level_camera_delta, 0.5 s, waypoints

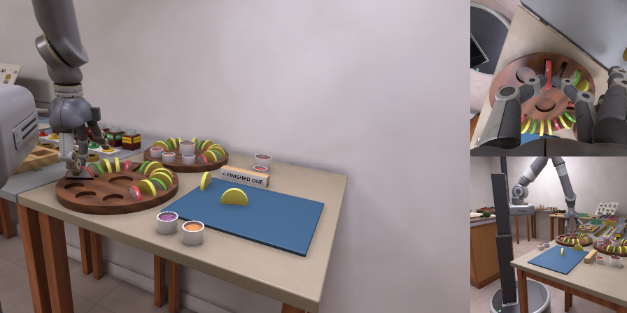R -386 269 721, -1 100 10, -8 -10 99, 6, tips 0 -16 176, 30 113 166, 0 13 179, -30 118 163. Base. Camera 333, 2 29 96, 100 -7 0

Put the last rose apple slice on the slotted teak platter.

R500512500499499499494t500503499i500500500m500496499r500501500 B500500500
